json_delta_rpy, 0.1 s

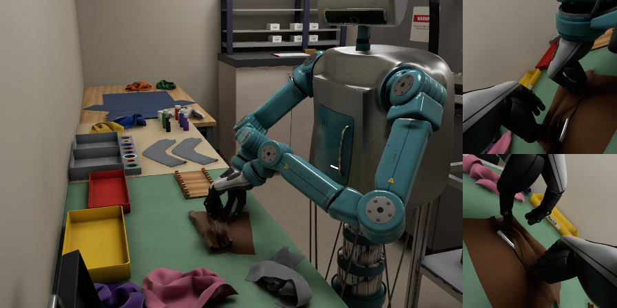R 440 -32 30, 0 0 -100, 100 8 0, 0, tips 14 43 125, 21 50 125, 5 47 126. L 465 67 77, 12 -7 -99, -85 50 -14, 30, tips 15 -24 124, 21 -70 125, 4 -69 125. Base. Camera 749 1102 589, -27 -91 -31, -96 28 0

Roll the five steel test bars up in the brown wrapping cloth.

{"right": {"position": {"x": 1.1, "y": 0.2, "z": 4.9}}, "left": {"position": {"x": 1.1, "y": 0.4, "z": 3.0}, "grip": 0.32}}
